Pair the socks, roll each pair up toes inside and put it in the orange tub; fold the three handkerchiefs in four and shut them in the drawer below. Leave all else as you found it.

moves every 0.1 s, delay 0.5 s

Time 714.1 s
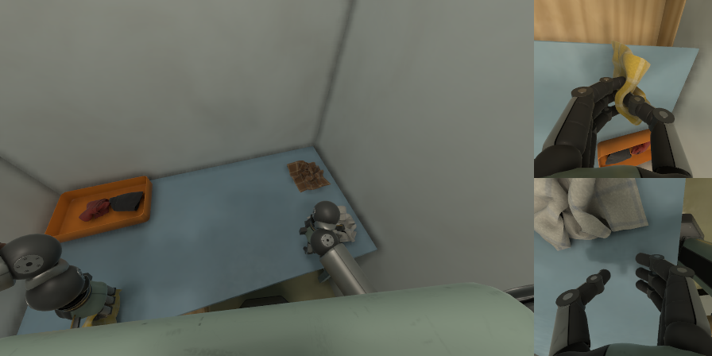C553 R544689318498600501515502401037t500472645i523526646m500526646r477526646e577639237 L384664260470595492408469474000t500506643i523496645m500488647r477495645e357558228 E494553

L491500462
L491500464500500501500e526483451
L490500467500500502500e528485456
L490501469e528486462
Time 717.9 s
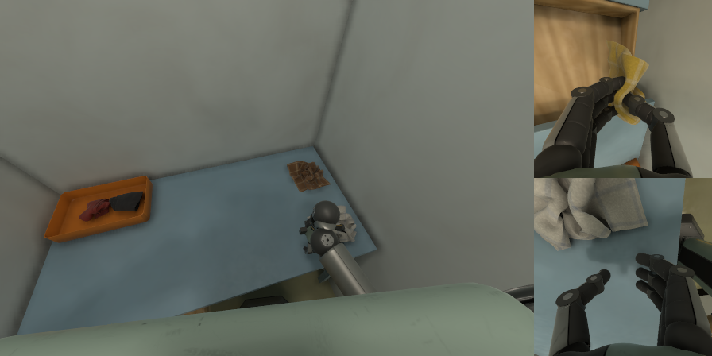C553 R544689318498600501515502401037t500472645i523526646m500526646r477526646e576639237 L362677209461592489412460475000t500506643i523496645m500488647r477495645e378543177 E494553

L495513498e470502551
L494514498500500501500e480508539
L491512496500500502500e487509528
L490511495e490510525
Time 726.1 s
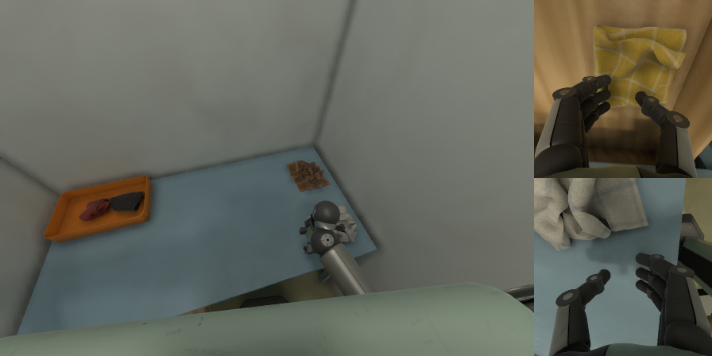C553 R544689318498600501515502401037t500472645i523526646m500526646r477526646e577639237 L368715216503600501404503473036t500527645i523474646m500474647r477474647e358568225 E494553

L498501499500500500500
L500499499
hold
hold
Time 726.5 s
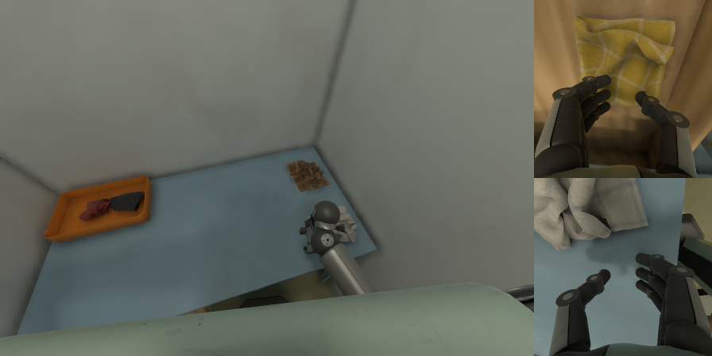C553 R544689318498600501515502401037t500472645i523526646m500526646r477526646e577639237 L362717216505600501404505473036t500528645i523474646m500474647r477474647e359569226 E494553

L501500497
L501501495
L502502492
L502502490
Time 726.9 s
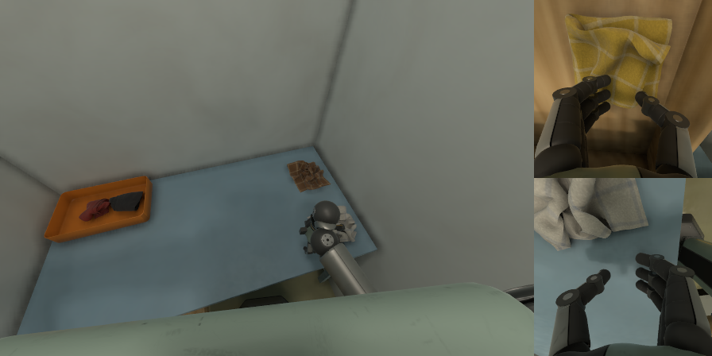C553 R544689318498600501515502401037t500472645i523526646m500526646r477526646e577639237 L361718216505600501404505473036t500528645i523474646m500474647r477474647e359570226 E494553

L502501489
L503501488
L503501487
L503501487
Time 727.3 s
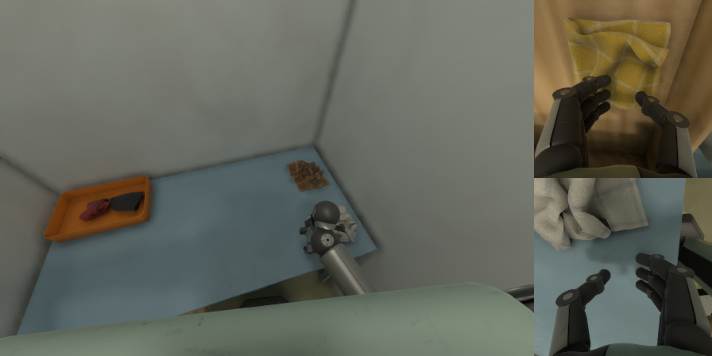C553 R544689318498600501515502401037t500472645i523526646m500526646r477526646e577639237 L361718215505600501404505473036t500528645i523474646m500474647r477474647e359571226 E494553

L503500487
L503500487
L503500488
L503501488
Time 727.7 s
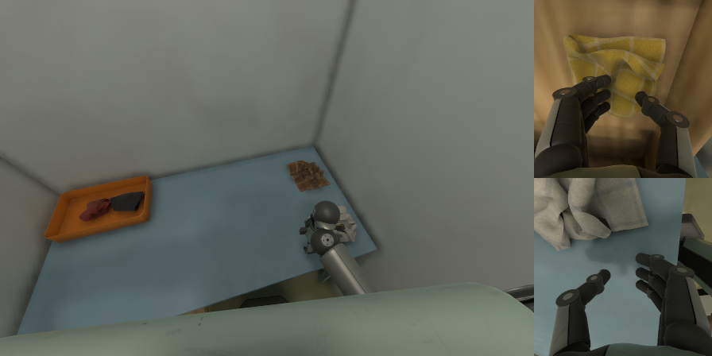C553 R544689318498600501515502401037t500472645i523526646m500526646r477526646e577639237 L362720210505600501404505473036t500527645i523474646m500474647r477474647e359573226 E494553

L503501487
L503500488
L503501487
L504501487
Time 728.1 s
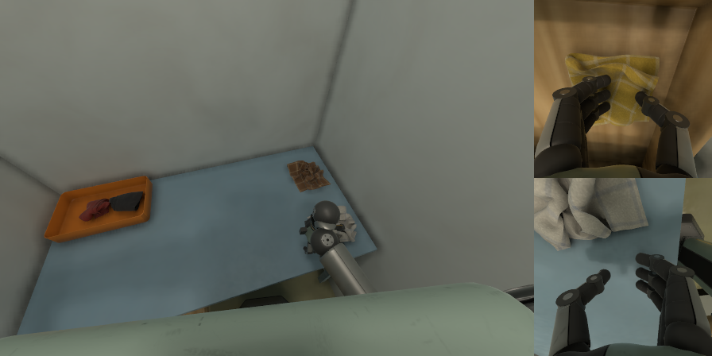C553 R544689318498600501515502401037t500472645i523526646m500526646r477526646e577639237 L363720204505600501404505473036t500528645i523474646m500474647r477474647e360575225 E494553

L504501487
L504500488
L504499488
L504497489
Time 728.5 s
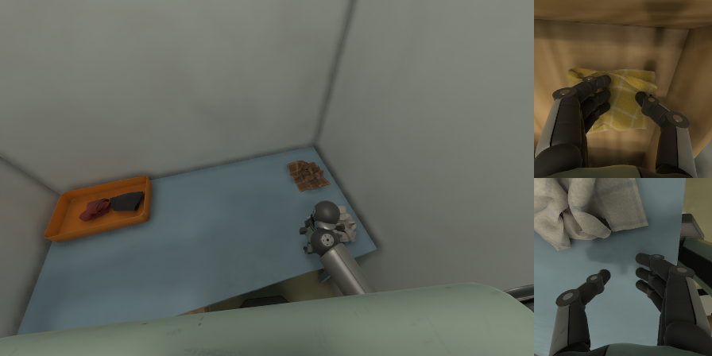C553 R544689318498600501515502401037t500472645i523526646m500526646r477526646e577639237 L363721200505600501404505473036t500528645i523474646m500474647r477474647e361577224 E494553

L503494493
L502490498
L501487501
L502487502
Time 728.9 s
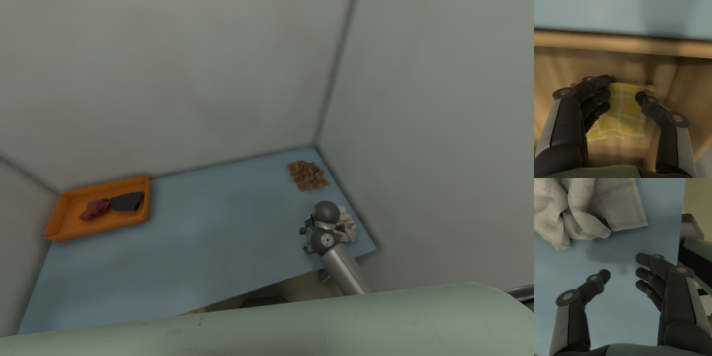C553 R544689318498600501515502401037t500472645i523526646m500526646r477526646e577639237 L365721194505600501404505473036t500528645i523474646m500474647r477474647e361579223 E494553

L502487503
L501489504
L501489506
L501490507
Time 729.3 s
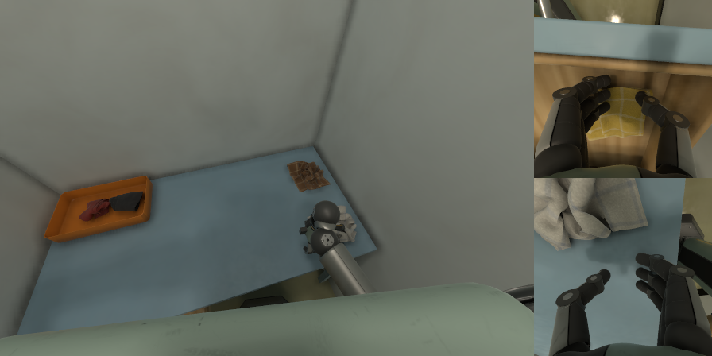C553 R544689318498600501515502401037t500472645i523526646m500526646r477526646e577639237 L366718192505600501404505473036t500528645i523474646m500474647r477474647e361578222 E494553

L500490508
L500491509
L501492510
L501494508
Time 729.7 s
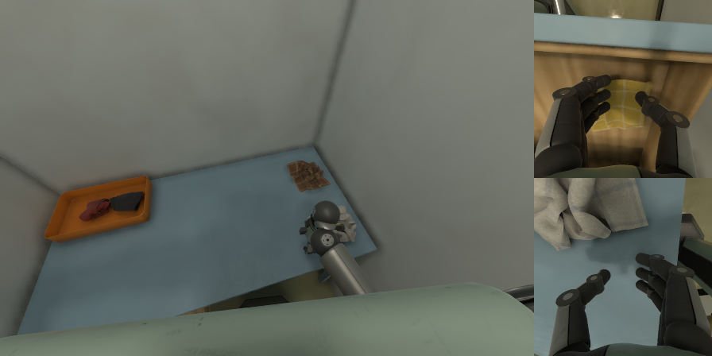C553 R544689318498600501515502401037t500472645i523526646m500526646r477526646e577639237 L366713193505600501404505473036t500528645i523474646m500474647r477474647e360572222 E494553

L501495506
L500497505
L500498503
hold
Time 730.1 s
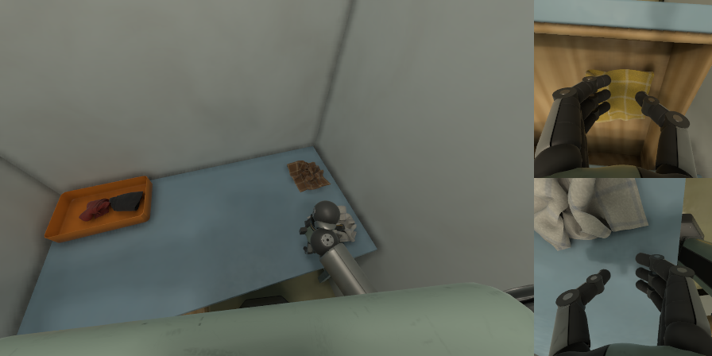C553 R544689318498600501515502401037t500472645i523526646m500526646r477526646e577639237 L366710197505600501404505473036t500528645i523474646m500474647r477474647e359566222 E494553

hold
hold
R501498500t500496500i500503500m500504500r500504500 L501489500500502501500t500502500i500498500m500498500r500498500
R501497500t500493500i500507500m500507500r500507500 L502476501500505501500
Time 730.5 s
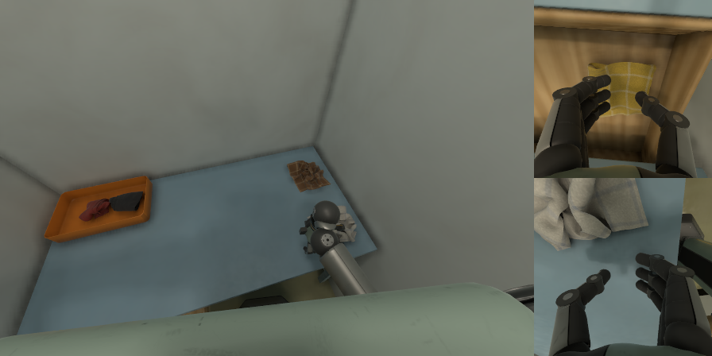C553 R544689318498600501515502401037t500472645i523526646m500526646r477526646e577639237 L366708200505600501404505473036t500528645i523474646m500474647r477474647e358563222 E494553

R502495500t500490500i500510500m500510500r500510500 L502465503499507502500
R502494500t500488500i500512500m500511500r500511500 L503458506499509502500
R502494501t500487500i500512500m500512500r500512500 L504459510500510502500
R502494501t500487500i500512500m500512500r500512500 L505463513500511503500
R503494502t500488500i500511500m500511500r500511500 L507473517500513503500
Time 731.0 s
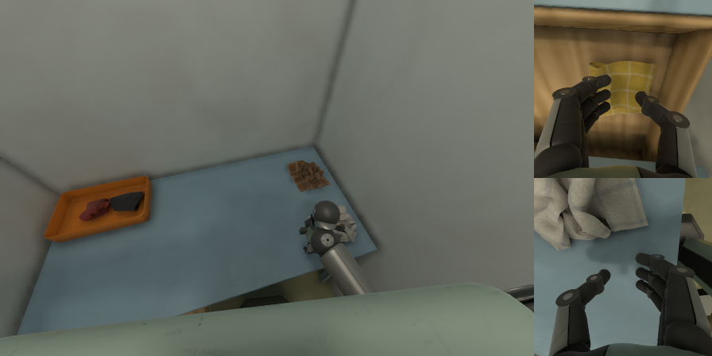C553 R544689318498600501515502401037t500472645i523527646m500526646r477526646e577639237 L366707200505600501404505473036t500528645i523474646m500474647r477474647e358561221 E494553

R504494503499501500500 L508481522500513503500
R505495503 L509486530501513503500
R506495504499501500500 L511487538501513503500
R507495504499502500500 L514488544501513504500e503493496
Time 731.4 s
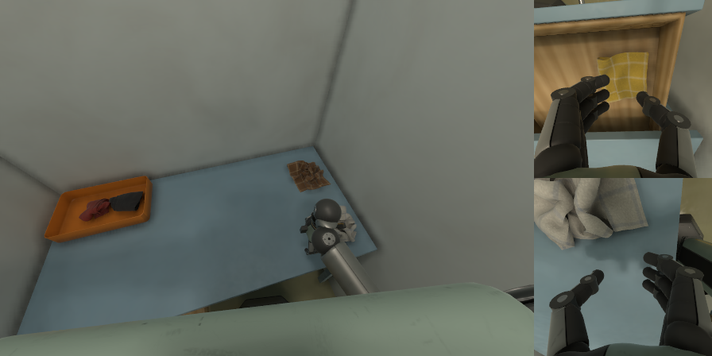C553 R544686318498600501515502401061t500460645i523539646m500539647r477539646e578639238 L367690203502600500401502486039t500529645i523472647m500472647r477472647e359543218 E494553

R508496505 L516489547501513504500
R509496505499501500500 L517491550501514503500
R509496505498501500500 L518493549501513503500
R509497505 L519495548501513504500
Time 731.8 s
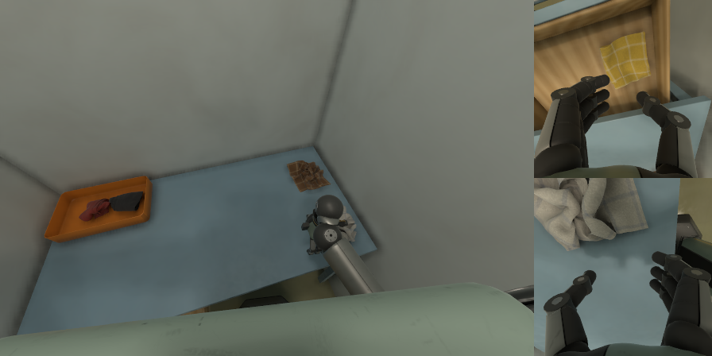C553 R546684320498600500514501401082t500450645i523549647m500549647r477549646e579639240 L370680213497600500400497506039t500529645i523472647m500472647r477472647e361533217 E494553

R509497506499501500500 L521496545501513504500
R510498506499502500500 L522498541501513503500
R511498506500502500500 L523499538501513502500
R511498506500502500500 L526500535501513501500
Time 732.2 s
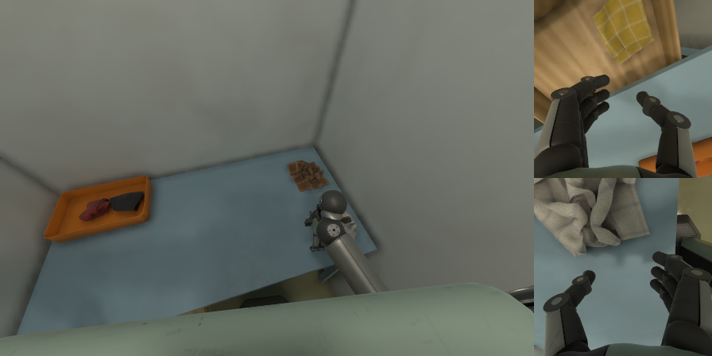C553 R549682322498600499512499401083t500449645i523550646m500549647r477549646e579639243 L376676234492600503404491526039t500529645i523472647m500472647r477472647e361531217 E494553

R512498506500502500500 L528500535501513501500
R513499507500502500500 L529501533501513501500
R514499507500502500500 L532501534501513501500
R514499507 L533502533501513502500
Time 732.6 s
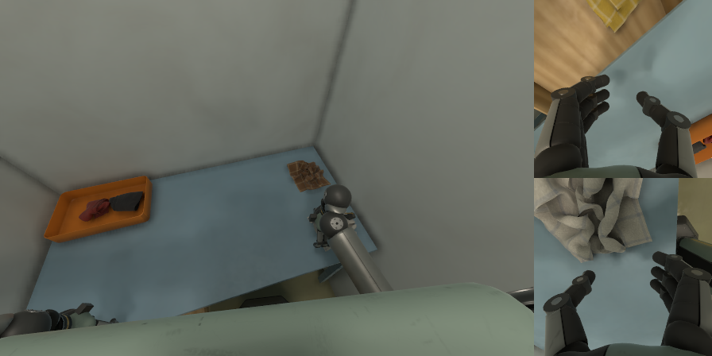C553 R552681325498600497510497401083t500449645i523550646m500549647r477549646e579639245 L384674254488599506412486545039t500529645i523472647m500472647r477472647e359540220 E494553

R514499508500502500500 L534502532502513502500
R514499508500502500500 L535502531502513501500
R514499507500502500500 L536502530501513501500e514540536
R512499506500502500500 L535502529501513501500
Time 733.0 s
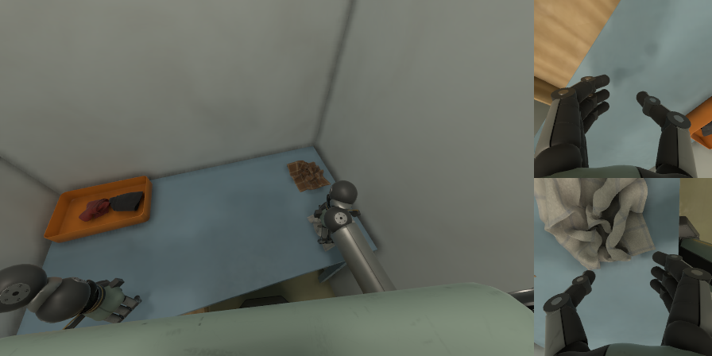C553 R557680328498600497507497400083t500449645i523550646m500549647r477549646e579639247 L396675270488599510423484562039t500529645i523472647m500472647r477472647e357555227 E494553

R512499506500502500500 L536502529501513501500e520531541
R511500506 L537502527501513501500e521522546
R510500506500501500500 L537501527500514501500e521510550
R509500506500502500500 L537502526500514500500e523501550
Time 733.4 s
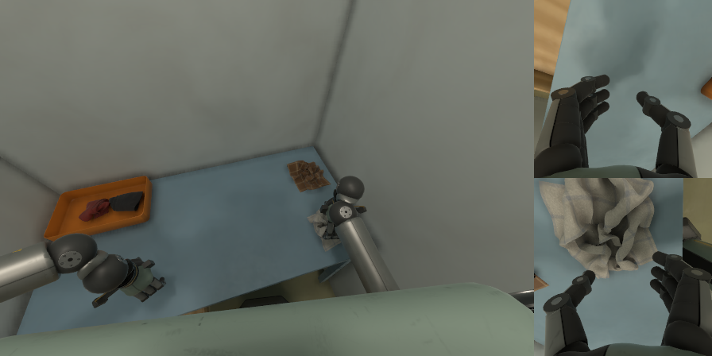C553 R563680331498600497504497400083t500449645i523550646m500549647r477549646e578639250 L411676285489598515437481576039t500529645i523472647m500472647r477472647e360575238 E494553

R509501505 L538502525500513500500e523497549
R508501504501501500500 L538502524500513500500e526494548
R507502504501501500500 L537503523500513500500e527494542
R506503503500501500500 L534503521500511500500e526500532
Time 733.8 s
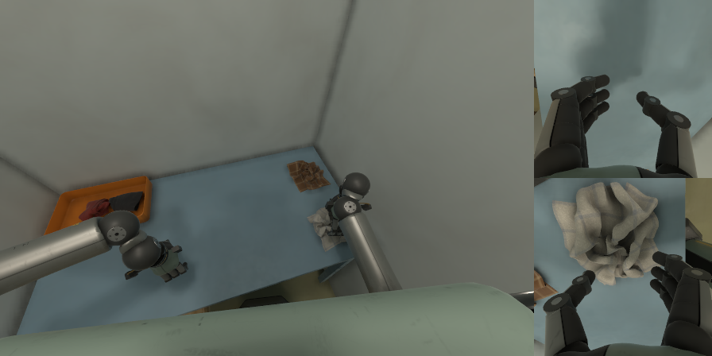C553 R567680334497600496502496400083t500449645i523550646m500549647r477549646e578639252 L424677297491598518452480585039t500529645i523472647m500472647r477472647e368588257 E494553

R505504502 L529503518500508500500e523504524
R503505501500501499500 L522503514e519502519
R501504500 L515503509500501499500e514496515
R500502499 L508501504e507495509
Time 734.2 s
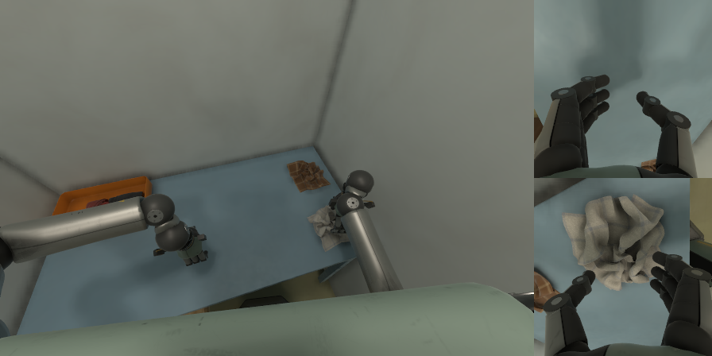C553 R571681337497600496500496400083t500449645i523550646m500549647r477549646e577638254 L440678308494598519471480593039t500529645i523472647m500472647r477472647e378588278 E494553

Le502497503
hold
hold
hold
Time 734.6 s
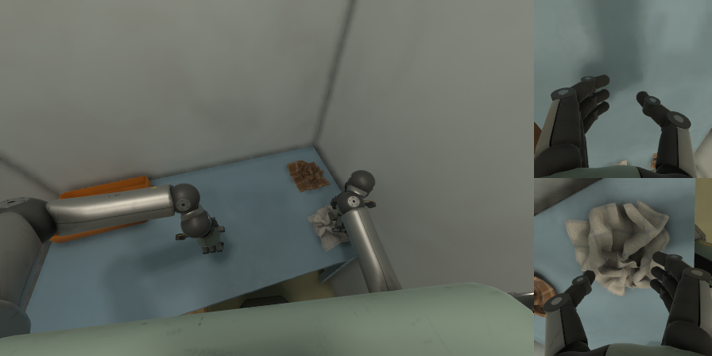C553 R573683338498600496498496400083t500449645i523550646m500549647r477549646e576638255 L454680318496598520485480597039t500529645i523472647m500472647r477472647e388588290 E494553

L500500499
R500501500
R500503499
R500506499
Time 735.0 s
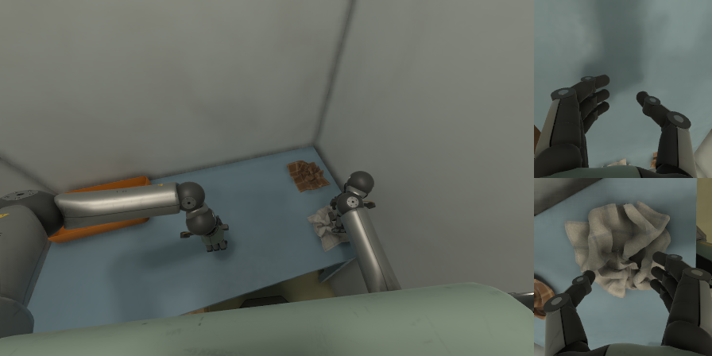C553 R573684338498600497498496400083t500449645i523550646m500549647r477549646e576639255 L457681320497598520485480597039t500529645i523472647m500472647r477472647e390587292 E494553

R500509499
R500511499
R500512499
R500512499
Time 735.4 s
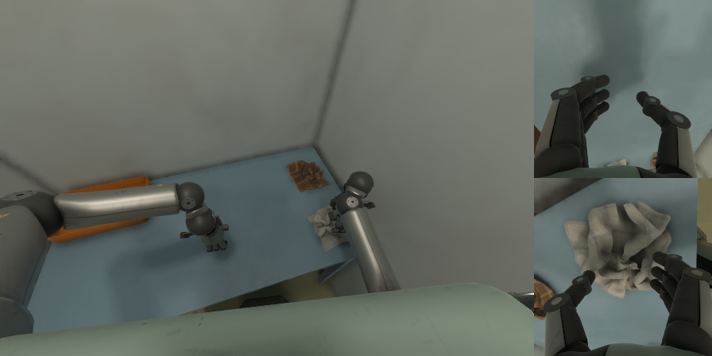C553 R573684338498600496498496400083t500449645i523550646m500549647r477549646e576639255 L456681320497598520485480597039t500529645i523472647m500472647r477472647e390587292 E494553

R500511499
R500509499
R500506499
R500503499
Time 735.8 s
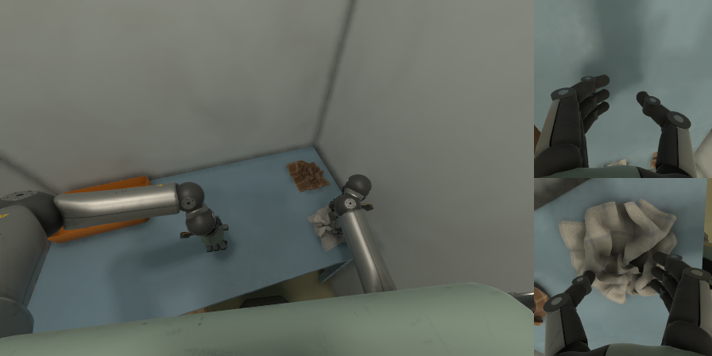C553 R573689338498600496498496400083t500449645i523550646m500549647r477549646e573639254 L456681320497598520485480597039t500529645i523472647m500472647r477472647e390587292 E494553

hold
hold
hold
hold
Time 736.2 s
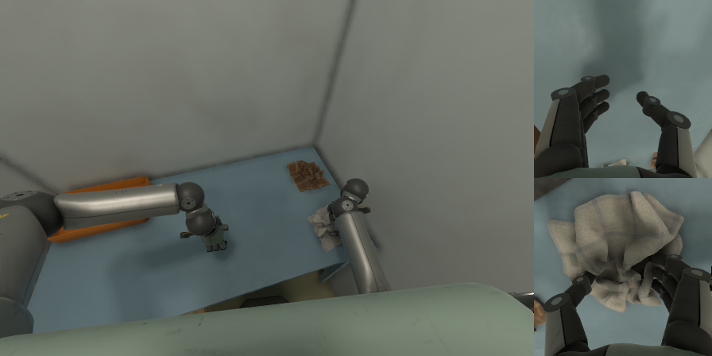C553 R573694338498600496498496400083t500449645i523550646m500549647r477549646e570639254 L456681320497598520485480597039t500529645i523472647m500472647r477472647e390587292 E494553

hold
R501500499
R501501499
R500501499
hold
R499501499
R495501500
R491501501500500501500
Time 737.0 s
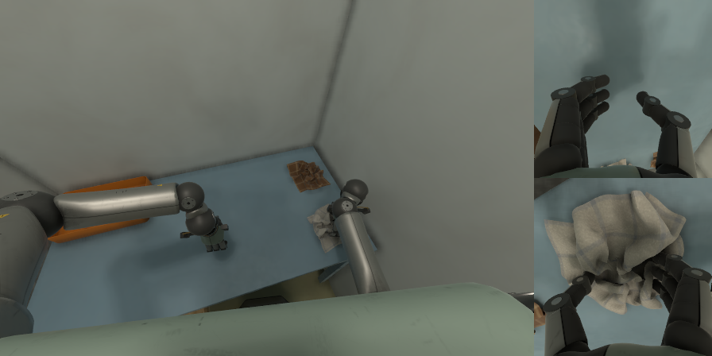C553 R573694338498600497498497400083t500449645i523550646m500549647r477549646e569640254 L456681320497598520485480597039t500529645i523472647m500472647r477472647e390587292 E494553

R488500502
R486500503501501500500
R484500503
R482500503500501500500
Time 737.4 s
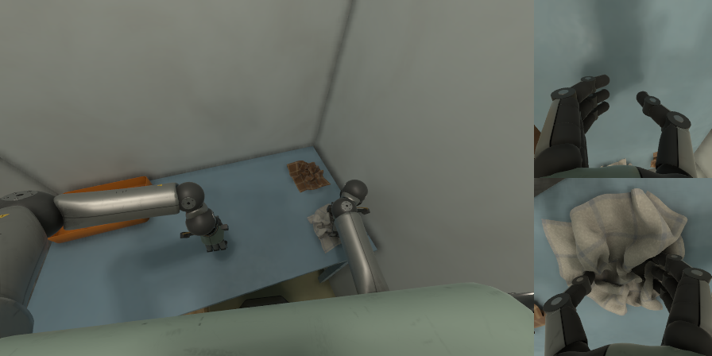C553 R573695338498600497498497400083t500449645i523550646m500549647r477549646e569640254 L456681320497598520485480597039t500529645i523472647m500472647r477472647e390587292 E494553

R480500504
R479501504500501500500
R478501504
R477500505500501501500
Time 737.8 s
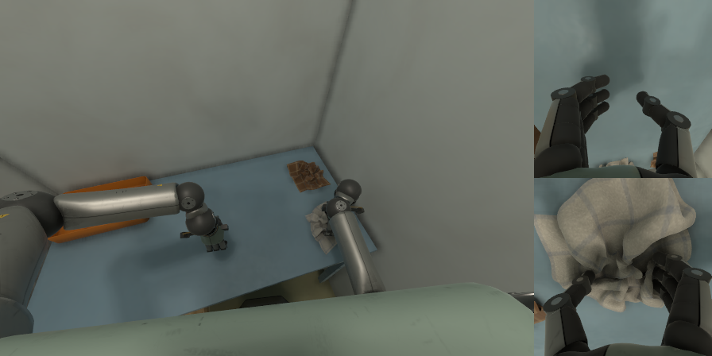C553 R567696340498600497497497400083t500449645i523550646m500550647r477549646e567640255 L456681320497598520485480597039t500529645i523472647m500472647r477472647e390587292 E494553

R475500505500501501500
R475501505500502500500
R474501505
R473500505500501500500
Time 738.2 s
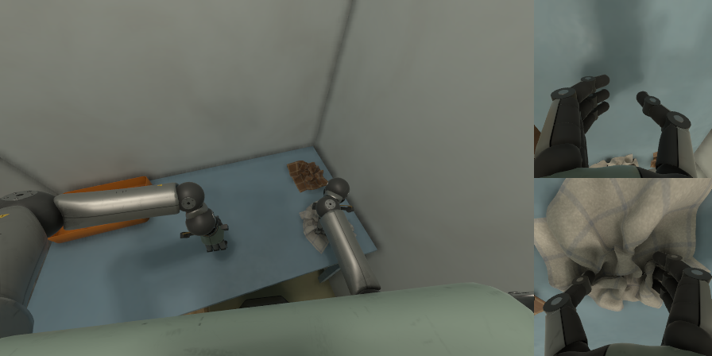C553 R560696341498600497496497400083t500449645i523550646m500550647r477549646e566639257 L456681320497598520485480597039t500529645i523472647m500472647r477472647e390587292 E494553

R473500505500501501500
R474500505
R474500505500501500500
R474500505t500500499
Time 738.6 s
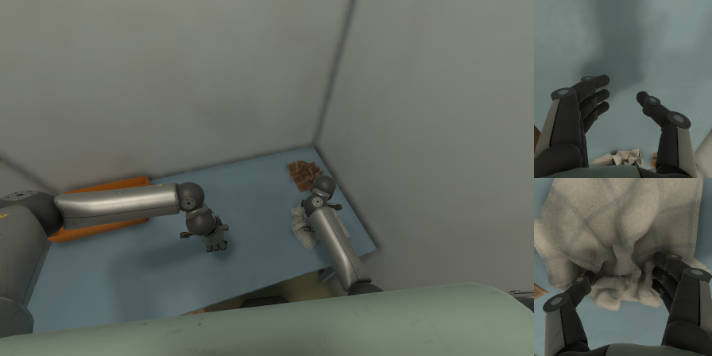C553 R549696344497600497494497400083t500448645i523550646m500550647r477549646e563639261 L456681320497598520485480597039t500529645i523472647m500472647r477472647e390587292 E494553

R476500505500501501500
R476500504499501501500
R477499504500501500500
R478499504500501500500
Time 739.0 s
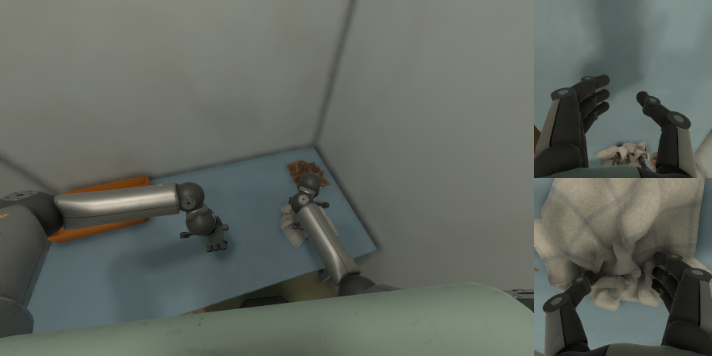C553 R536696347497600498492497400084t500448645i523550646m500550647r477549646e558638265 L456681320497598520485480597039t500529645i523472647m500472647r477472647e390587292 E494553

R481499504500501501500
R483500504t500500501
R484500503500501500500
R486500502500501500500
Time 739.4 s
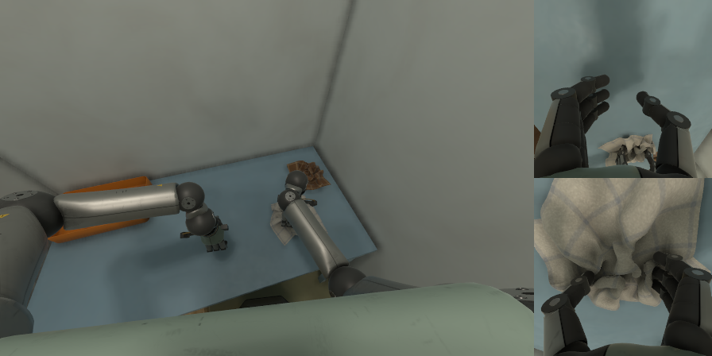C553 R526696349497600497491497400083t500448644i523550646m500550647r477549646e553636270 L457681320497598520485480597039t500529645i523472647m500472647r477472647e390587292 E494553

R488500502
R491500501
R495500500
hold
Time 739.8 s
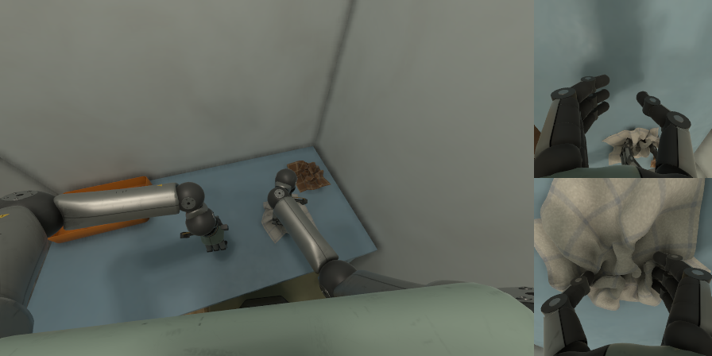C553 R516696351497600497489497401084t500448644i523550646m500550647r477549646e547634273 L457681320497598520485480597039t500529645i523472647m500472647r477472647e390587292 E494553

Rt500501500
hold
hold
R501494499 Lt500503500i500497500m500497500r500497500
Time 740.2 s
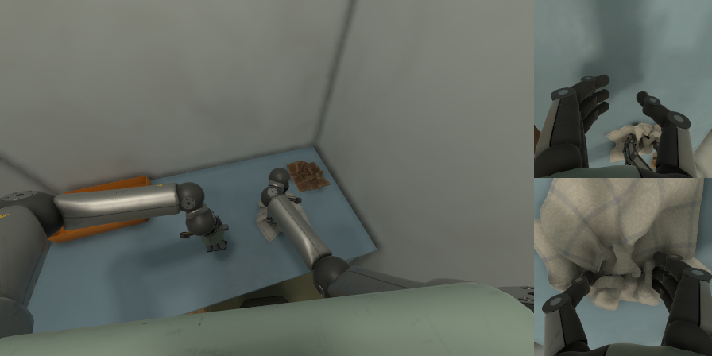C553 R511696352497600497488497401084t500448645i523550646m500550647r477549646e543633275 L457681320497598520485480597039t500529645i523472647m500472647r477472647e390587292 E494553

R501487499 Lt500507500i500493500m500493500r500494500
R502480500e508496514 L502499499t500510500i500490500m500490500r500491500
R502477499t500502500i500498500m500498500r500498500e511495517 L503499499t500509500i500491500m500491500r500491500
R501479499501500500500t500505500i500494500m500495500r500494500e512496515 L505499500
R503484498502499499500t500509500i500491500m500491500r500495500e513497511 L506499501501500501500
R508488496504496499500t500510500i500495500m500495500r500495500 L510499502501500502500e513496513
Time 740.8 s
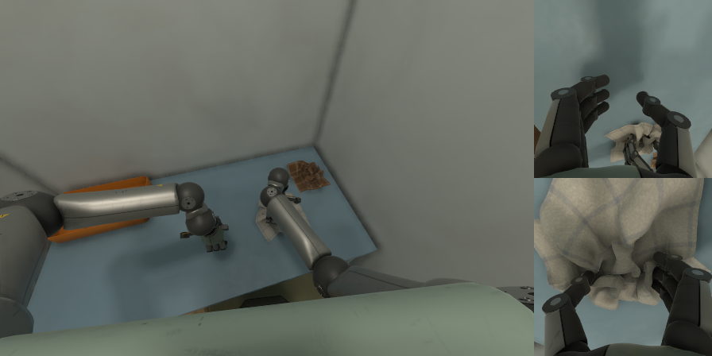C553 R511695352497600497488497401084t500448645i523550646m500550647r477549646e544633275 L457681320497598520485480597040t500530645i523472647m500472647r477472647e390587292 E494553

R514491493506493498500i500495500m500495500r500495500 L514499504e519491519
R522493490507492498500t500499500i500496500m500496500r500495500 L518499507500500502500t500501500e524489522
R527493489508493498500t500499500r500496500 L521499508500500502500e529489523
R529495489508493498500t500501500i500499500m500499500r500499500 L524499509501500502500e531489523
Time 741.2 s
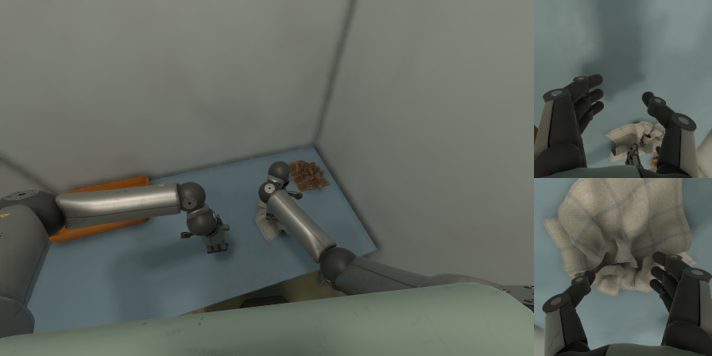C553 R511688352497600498488498401082t500449645i523549646m500549647r477549646e549632280 L457681320497598520485480597057t500538645i523463647m500463647r477463647e391587292 E494553

R530496489507493498500t500507500i500498500m500498500r500498500 L525499509501500502500e533490521
R528497490507494498500t500501500i500499500m500499500r500499500 L524499508501500502500e532495516
R525498492506495498500t500501500 L523500506e529495513
R522500493503497499500 L523501505500500501500e530492513
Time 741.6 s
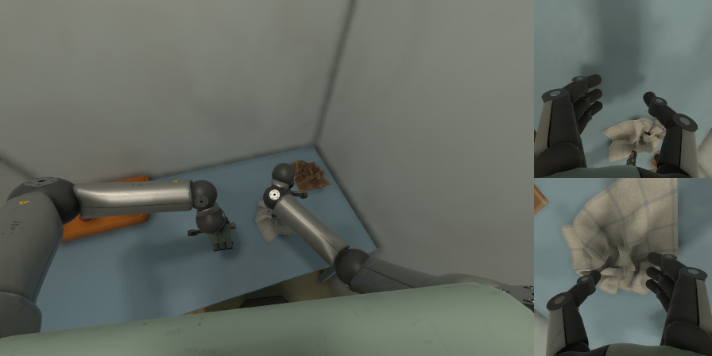C553 R517683350500600507497507400066t500458645i523542646m500541647r477542646e560633278 L463681322495598521485479597061t500540645i523461647m500461647r477461647e399584300 E494553

R521501495 L524501505e528494511
R519503496 L525502504
R519505496 L524503504
R518505496 L525504504
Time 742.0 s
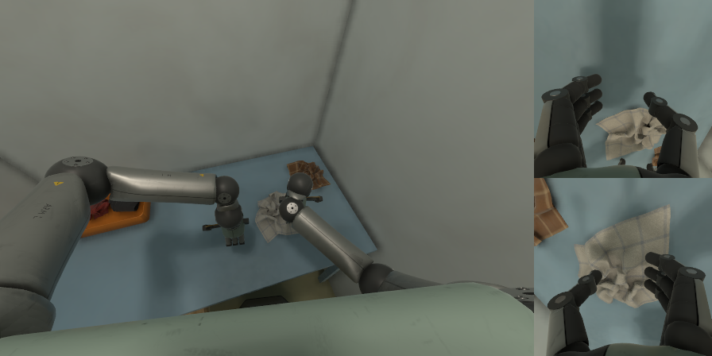C553 R528681347501599517507517402063t500459645i523540646m500539647r477540646e573636270 L471681326492597522486477596061t500540645i523461647m500461647r477461647e412580308 E494553

R516506497 L523505503
R514507497 L520506502
R511508497 L516507502
R508508498 L512506502
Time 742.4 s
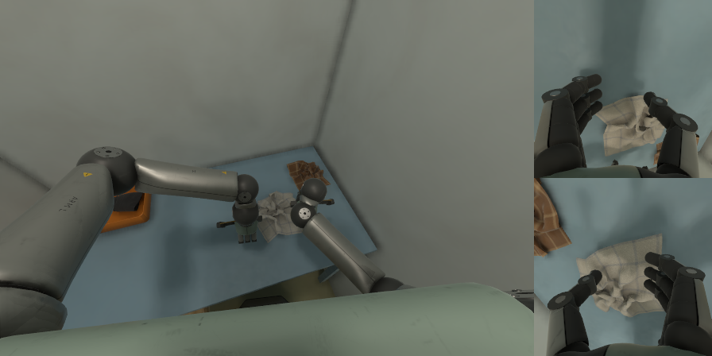C553 R539682344501598521510520403062t500459645i523539646m500539647r477540646e576637263 L483682329491597522486477596061t500540645i523461647m500461647r477461647e425578313 E494553

R505506499 L508505501
R502503499
hold
hold
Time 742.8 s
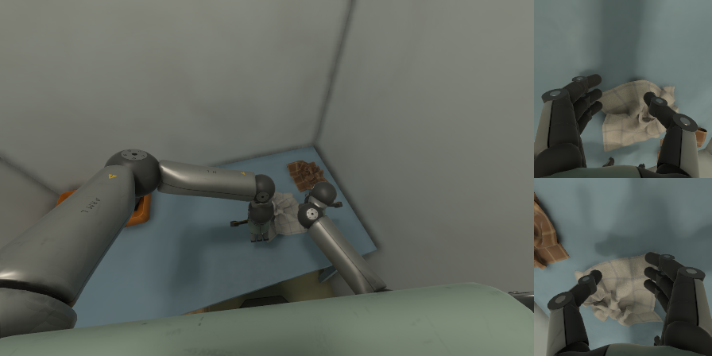C553 R546685343501598521510520403062t500459645i523539646m500539647r477540646e573639257 L493684331491597522486477596061t500540645i523461647m500461647r477461647e435581314 E494553

hold
hold
L499500499
hold
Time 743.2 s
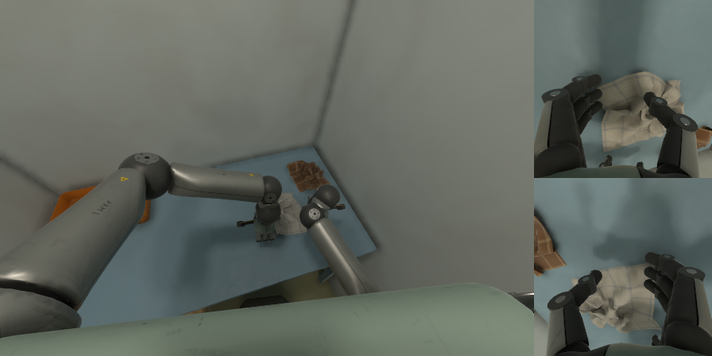C553 R549688343501598520511520403062t500459645i523539646m500539647r477540646e568640253 L497687332491597522486477596061t500540645i523461647m500461647r477461647e439583314 E494553

L498499498
hold
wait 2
R501501499 L500502500
R502504500 L500505500
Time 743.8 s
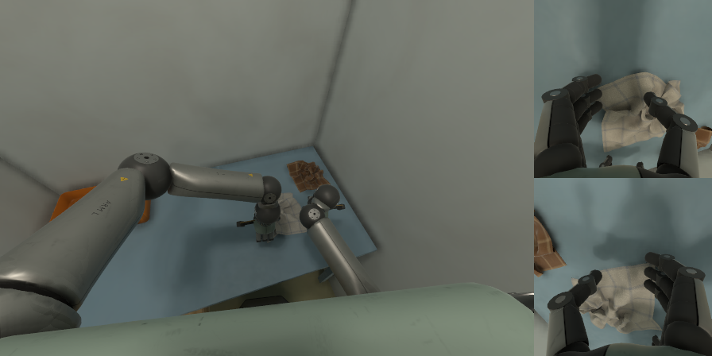C553 R549688343501598521510520403062t500459645i523539646m500539647r477540646e568640253 L497687332491597522486477596061t500540645i523461647m500461647r477461647e439583313 E494553

R502505500 L500505499500500499500
R502505499 L500505499
R501505499 L500505500
R502505500501500499500 L500505500
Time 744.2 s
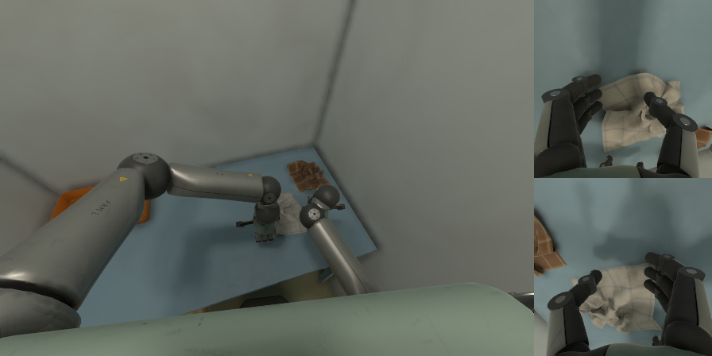C553 R549688343501598521510520403062t500459645i523539646m500539647r477540646e568640254 L497687332491597522486477596061t500540645i523461647m500461647r477461647e438583314 E494553

R502505500 L500506499
R503504499 L500505499
R501502499 L500503499
hold
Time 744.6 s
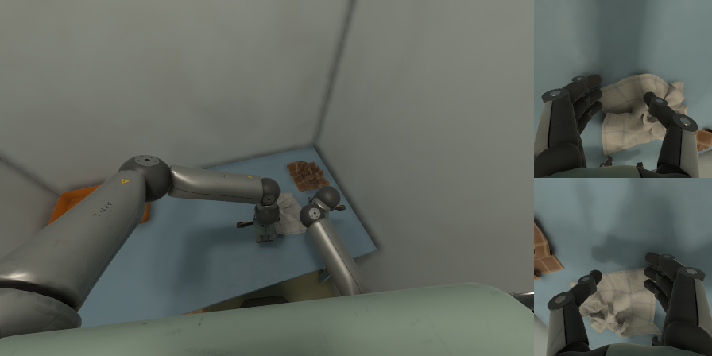C553 R550690343501598521510520403062t500459645i523539646m500539647r477540646e564640252 L497689332492597522486477596061t500540645i523461647m500461647r477461647e438584313 E494553

hold
hold
R499500499 L499499499499500500500
R499501500 L499500500
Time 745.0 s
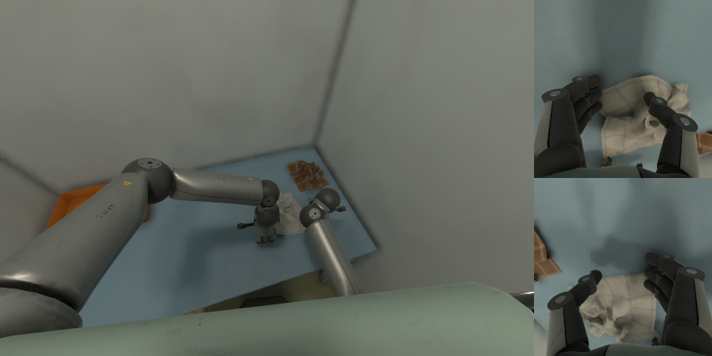C553 R551693343501598521511521403062t500459645i523539646m500539647r477540646e559640250 L497692332492597522486477596061t500540645i523461647m500461647r477461647e439586312 E494553

R499502500 L499501500
L500501499
R499500498 L499501498
R499500497 L497500497
R498500496 L494500497
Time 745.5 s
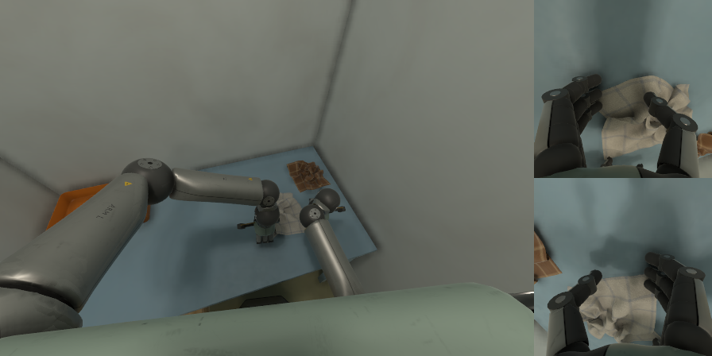C553 R551693344501598521511521403062t500459645i523539646m500539647r477540646e558640250 L497692332492597521486478597061t500540645i523461647m500461647r477461647e439586312 E494553

R497501495 L492501496
R497501494 L491501495
R497501493r500502501 L490501495
R496501493 L489501494
